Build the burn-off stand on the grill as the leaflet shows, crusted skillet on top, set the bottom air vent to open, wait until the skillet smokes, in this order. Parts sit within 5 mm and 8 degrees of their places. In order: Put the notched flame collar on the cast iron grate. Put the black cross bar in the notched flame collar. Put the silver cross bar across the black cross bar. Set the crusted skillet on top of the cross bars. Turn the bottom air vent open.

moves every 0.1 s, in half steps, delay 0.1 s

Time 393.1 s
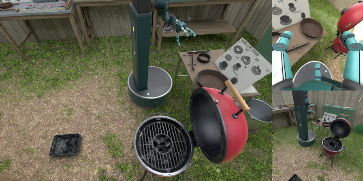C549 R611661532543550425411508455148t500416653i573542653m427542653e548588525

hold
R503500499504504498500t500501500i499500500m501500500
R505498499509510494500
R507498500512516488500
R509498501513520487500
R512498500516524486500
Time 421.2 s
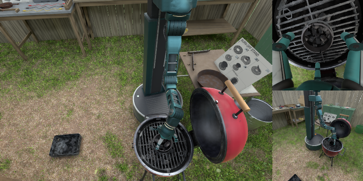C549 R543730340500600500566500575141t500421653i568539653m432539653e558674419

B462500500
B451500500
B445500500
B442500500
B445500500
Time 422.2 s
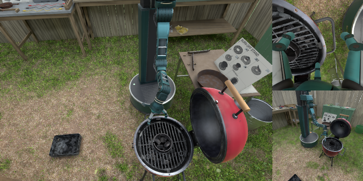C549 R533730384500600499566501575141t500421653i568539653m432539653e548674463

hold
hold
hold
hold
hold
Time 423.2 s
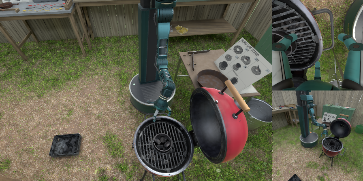C549 R543728388499600493563507578123t500430653i560535653m439535653e550677470

R588488551488488497500t500505500i491495500m509495500
R587488553488486497500t500504500i491495500m509495500
R586486555489486495500t500506500i491495500m509495500
R584484558491486492500t500507500i490494500m509495500
R583484560492484490500t500508500i490494500m510494500
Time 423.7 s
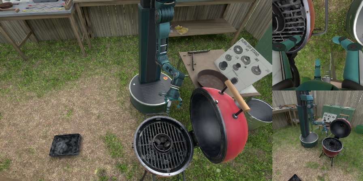C549 R567724402502598480553515583098t500439653i548528653m452528653e553681488

R581484563494482491500t500508500i490494500m510494500
R579484567495482492500t500508500i490494500m510494500
R576484567496482491500t500508500i489494500m511494500
R573484568498482492500t500511500i489494500m511494500
R571482572500480493500t500512500i489494500m511494500
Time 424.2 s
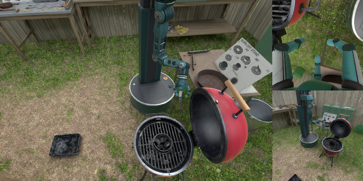C549 R589720420513596475540518590066t500452653i533519653m467519653e548682500

R569482575501478491500t500513500i495497500m505497500
R566484576502478492500t500513499i496497499m505497499
R564484579503478495500t500503499i496497499m504497499
R563482581503476495500t500509496i486492494m515491494
R559484583503476495500t500504500i499500500m501500500
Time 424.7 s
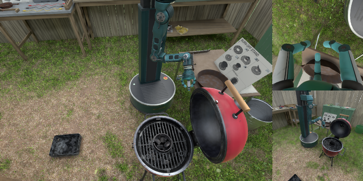C549 R608715441523595478522517596041t500467652i523513652m477514652e544682502

R556484585504476498500t500503501
R553484586504476498500t500501502
R552486588505476499500t500503499i496498499m504498499
R551488590507476500500t500501500i501501500m499501500
R548490590509476501500
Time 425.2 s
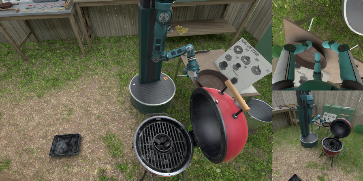C549 R623710465529595486501514599033t500473652i521512652m479512652e544682500

R546492594512478500500
R543496594513480501500i502501501m498501501
R542498593515480502500
R540500595517482506500
R538502596521484508500
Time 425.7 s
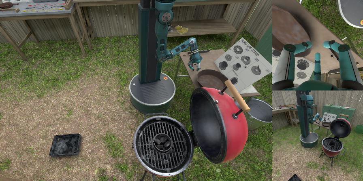C549 R635709494528596504480502598038t500472652i524514653m476514653e556682500

R537504597526486511500
R534506594527488514500
R529506583526490516500
R523508573523494516500
R518506555517496515500
